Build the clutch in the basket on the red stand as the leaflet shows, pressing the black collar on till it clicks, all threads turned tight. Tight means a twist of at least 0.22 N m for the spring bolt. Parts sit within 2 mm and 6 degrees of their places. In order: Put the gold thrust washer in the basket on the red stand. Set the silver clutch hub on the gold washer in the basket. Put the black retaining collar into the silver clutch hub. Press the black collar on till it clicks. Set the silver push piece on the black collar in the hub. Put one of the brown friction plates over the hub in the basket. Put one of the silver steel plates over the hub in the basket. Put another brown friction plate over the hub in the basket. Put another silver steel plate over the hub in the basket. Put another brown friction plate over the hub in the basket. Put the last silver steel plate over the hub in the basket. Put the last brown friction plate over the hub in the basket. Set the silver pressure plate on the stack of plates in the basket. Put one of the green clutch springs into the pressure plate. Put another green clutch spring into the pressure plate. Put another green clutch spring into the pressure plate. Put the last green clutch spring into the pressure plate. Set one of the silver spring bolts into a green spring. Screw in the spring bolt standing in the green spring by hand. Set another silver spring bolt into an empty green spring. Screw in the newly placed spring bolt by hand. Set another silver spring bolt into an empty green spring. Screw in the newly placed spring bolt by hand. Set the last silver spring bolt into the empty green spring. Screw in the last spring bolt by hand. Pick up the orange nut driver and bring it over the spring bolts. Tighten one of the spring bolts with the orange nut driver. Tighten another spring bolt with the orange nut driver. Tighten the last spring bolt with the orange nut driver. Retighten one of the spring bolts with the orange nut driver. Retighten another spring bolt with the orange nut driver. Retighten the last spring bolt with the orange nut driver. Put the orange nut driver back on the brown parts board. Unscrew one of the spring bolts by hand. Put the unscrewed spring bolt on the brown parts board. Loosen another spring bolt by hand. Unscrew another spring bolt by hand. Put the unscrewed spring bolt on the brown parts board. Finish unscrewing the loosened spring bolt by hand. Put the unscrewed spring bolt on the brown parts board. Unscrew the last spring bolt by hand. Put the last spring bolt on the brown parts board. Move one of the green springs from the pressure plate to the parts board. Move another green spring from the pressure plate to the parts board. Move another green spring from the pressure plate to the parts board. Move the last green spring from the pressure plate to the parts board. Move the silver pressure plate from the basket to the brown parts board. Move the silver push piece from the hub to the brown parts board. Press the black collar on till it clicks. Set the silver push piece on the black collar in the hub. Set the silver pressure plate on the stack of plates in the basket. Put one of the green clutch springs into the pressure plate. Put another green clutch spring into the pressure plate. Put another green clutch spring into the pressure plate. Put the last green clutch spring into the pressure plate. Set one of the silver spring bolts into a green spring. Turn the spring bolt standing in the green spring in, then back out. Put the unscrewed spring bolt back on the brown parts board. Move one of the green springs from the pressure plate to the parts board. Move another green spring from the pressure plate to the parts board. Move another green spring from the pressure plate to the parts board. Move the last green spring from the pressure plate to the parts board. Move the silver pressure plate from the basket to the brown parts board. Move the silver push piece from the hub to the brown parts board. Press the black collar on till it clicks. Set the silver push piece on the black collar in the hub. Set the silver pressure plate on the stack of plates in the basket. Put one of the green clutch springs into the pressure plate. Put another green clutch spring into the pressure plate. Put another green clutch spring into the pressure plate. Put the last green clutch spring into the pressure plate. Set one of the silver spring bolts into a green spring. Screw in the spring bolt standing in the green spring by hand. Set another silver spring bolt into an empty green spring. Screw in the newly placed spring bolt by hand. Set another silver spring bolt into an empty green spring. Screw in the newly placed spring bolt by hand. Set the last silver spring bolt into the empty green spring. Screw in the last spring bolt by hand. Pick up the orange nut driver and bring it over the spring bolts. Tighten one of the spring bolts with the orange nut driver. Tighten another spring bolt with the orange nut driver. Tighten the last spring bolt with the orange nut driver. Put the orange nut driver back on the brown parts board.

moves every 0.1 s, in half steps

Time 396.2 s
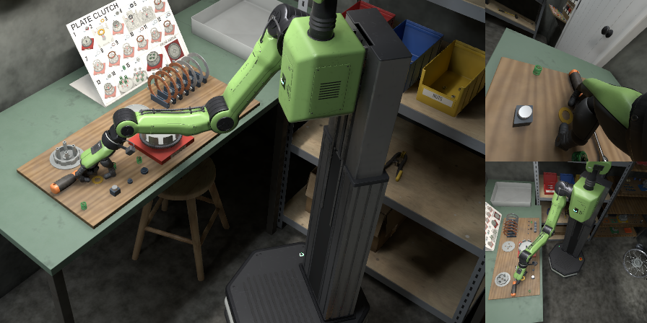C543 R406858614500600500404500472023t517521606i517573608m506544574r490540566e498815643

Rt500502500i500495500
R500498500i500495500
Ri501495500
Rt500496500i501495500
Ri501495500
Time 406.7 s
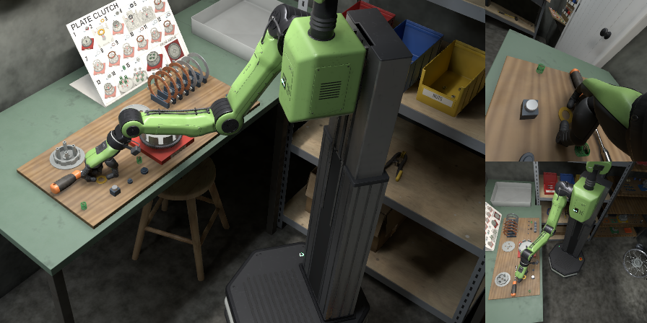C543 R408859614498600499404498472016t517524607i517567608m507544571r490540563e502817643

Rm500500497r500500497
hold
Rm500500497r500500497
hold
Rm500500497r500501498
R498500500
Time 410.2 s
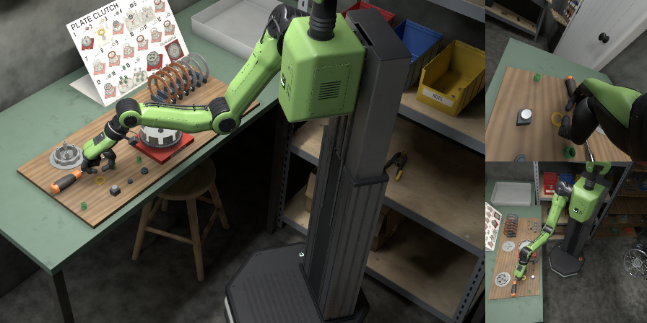C543 R408850614500600500404500471009t516530607i518564608m506544573r490540565e500816643

Rt500488501
Rt500495499
hold
hold
R500508500
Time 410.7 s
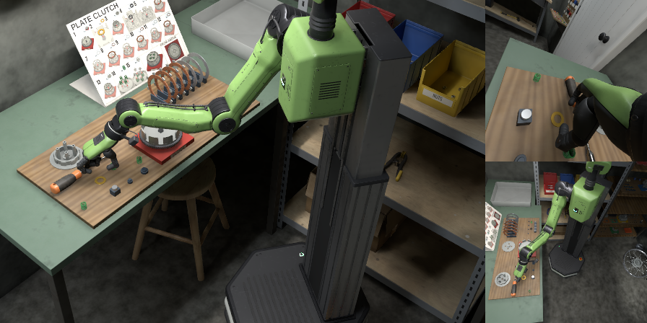C543 R408850614500600500404500471026t516518606i516576608m506544574r490540566e500816643

R500516498
R498526498498500502500
R498528498
R498528498
R498522500
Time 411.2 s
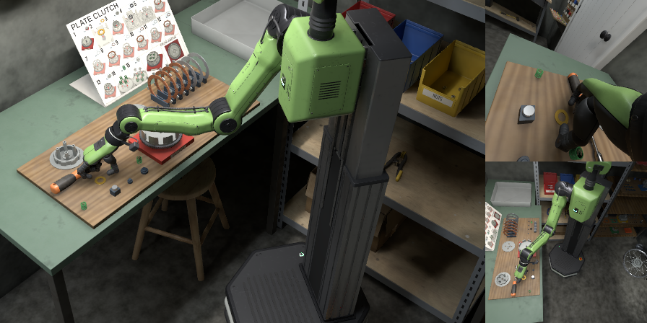C543 R408855614499600500404499471027t516518606i516576608m506544574r490540566e501816643

R500518500
R500516500
hold
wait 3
R500502500
hold
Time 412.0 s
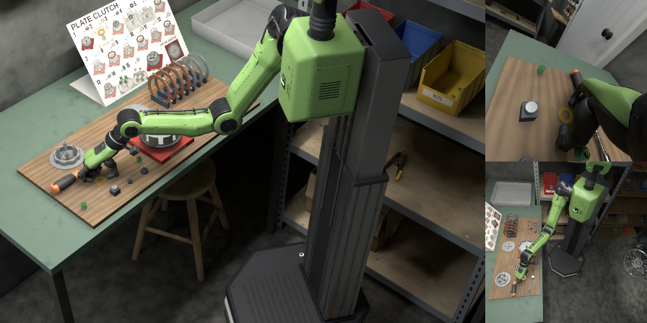C543 R408859614498600500404498471026t516518606i516576608m506544574r490540566e501817643

R500502500500500500500
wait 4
Rt501504500i501495500
hold
hold
R502502500t500502500i500495500
Ri500495500
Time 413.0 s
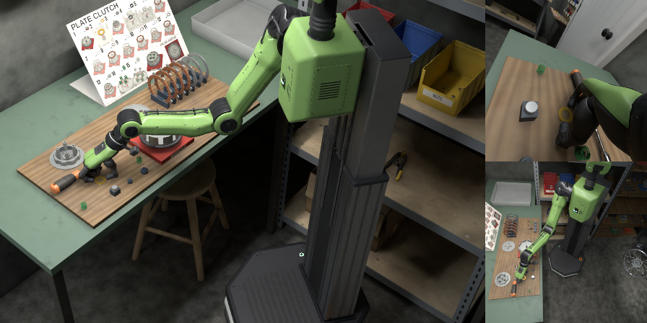C543 R408859614498600500404498471020t516522606i517570607m506544574r490540566e501817643

R500502500t500501500
Rt500496500i501496500
Ri501496501
Ri501496501
Ri500496501
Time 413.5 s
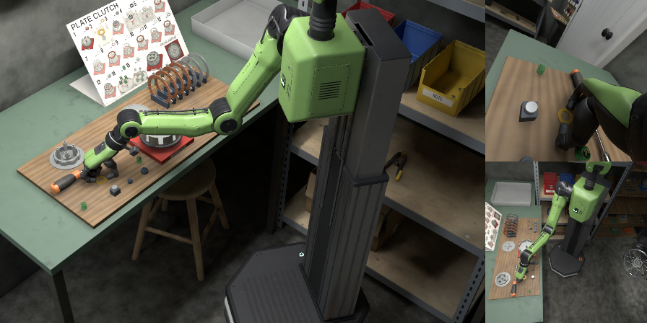C543 R408859614498600500404498471019t516519606i518563608m506544574r490540566e501817643

Ri500495500
Rt500499500i500495500
Ri500499500
Rt500503500i500498499m500500499r500500499
Rt500504499i501497498m500500497r500500497
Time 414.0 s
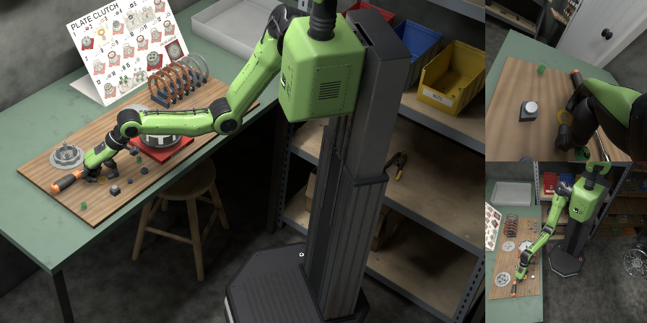C543 R408859614498600500404498471019t517518606i518561608m507544574r490540566e501817643

hold
Rm500500497r500500497
Rm500500497r500500497
Rm500500497
Rm500500497r500500497
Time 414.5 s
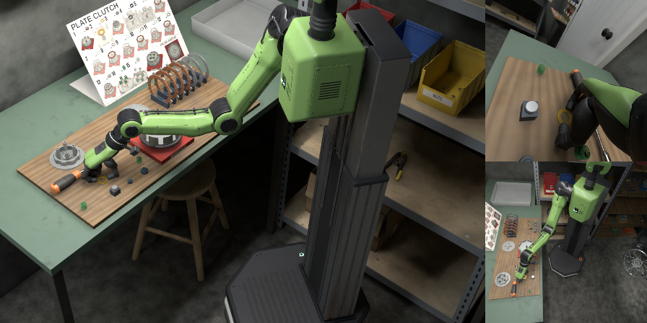C543 R408859614499600500404499471018t517520607i518562608m507544569r490540561e501817643

hold
Rm500500497r500501498
hold
hold
R500498500r500501499
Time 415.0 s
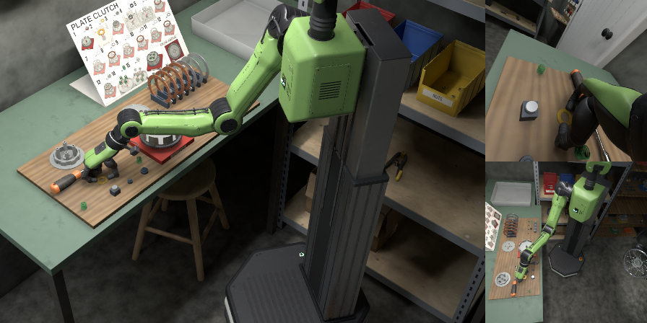C543 R408859614499600500404499471018t517520607i518562608m507544565r490541558e501817643

R500494500
R498488500
R500484500
R500486500
hold
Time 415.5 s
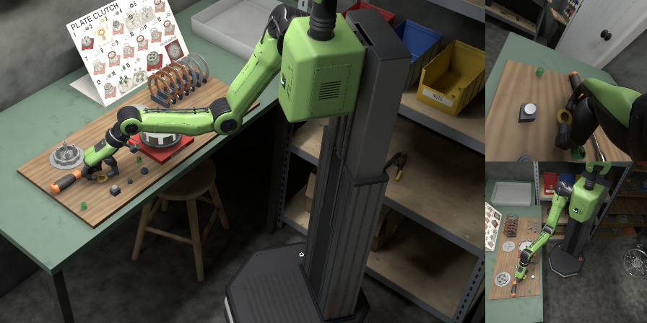C543 R408856614499600500404499471018t517520607i518562608m507544565r490542558e501817643

hold
hold
hold
R500486500500500502500
R502474502
R507464510498502502500
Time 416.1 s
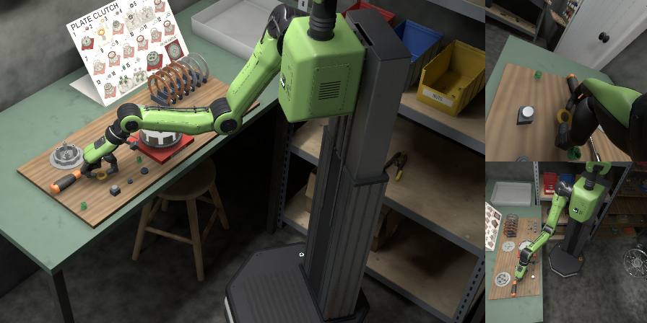C543 R408853614498600500404498471018t517520607i518562608m507544565r490542558e501817643

R515460521498506502500
R533460544498514500500
R550462565498520500500
R563466579498526498500
R567466584498528498500
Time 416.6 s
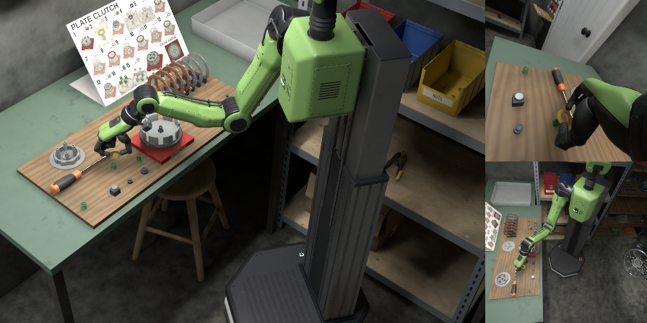C543 R419843628497600498401496487018t517520607i518562608m507544565r490542558e509822651

R571466584500528498500
R573468582500528498500
R575474582502530496500
R579480580502530496500
R578488574502528498500
